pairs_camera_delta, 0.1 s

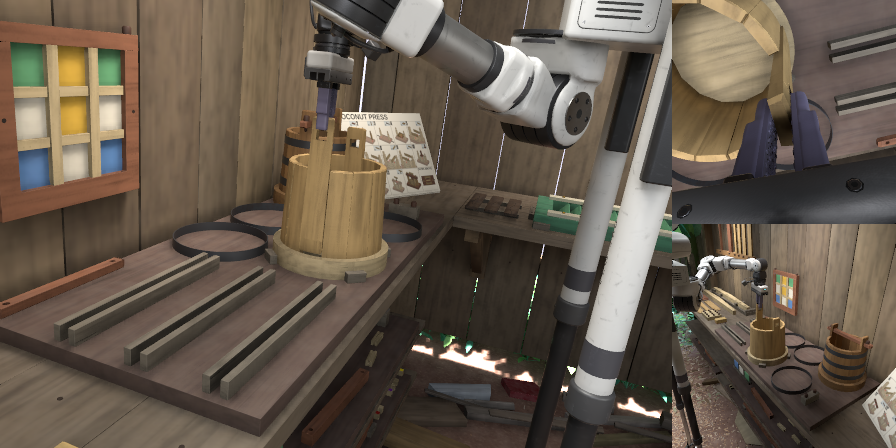R -21 -184 1000, -11 97 23, -37 17 -91, 12. Base. Camera 430, 10 -95 -29

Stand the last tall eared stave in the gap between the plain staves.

position x=+0 y=+0 z=+3 rotation rx=+0.1 ry=+0.0 rz=+0.0 grip=-12 | base forward=+0 left=+0 turn_left=+0.0
